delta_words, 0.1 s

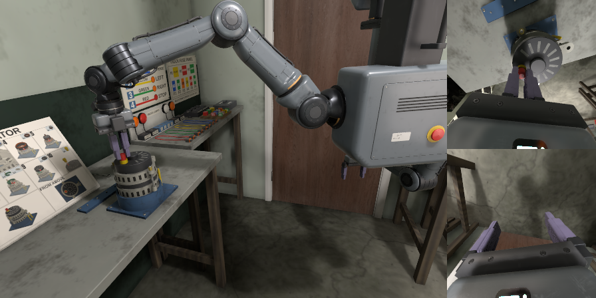R 672 704 1204, 0 100 0, -100 0 -5, 94. L -313 262 653, 0 100 0, 78 0 63, 16. Base. Camera 1288, -3 38 92, 100 7 0

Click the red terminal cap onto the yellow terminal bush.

R right 1 up 1 L up 2 tipaway 0 close 16
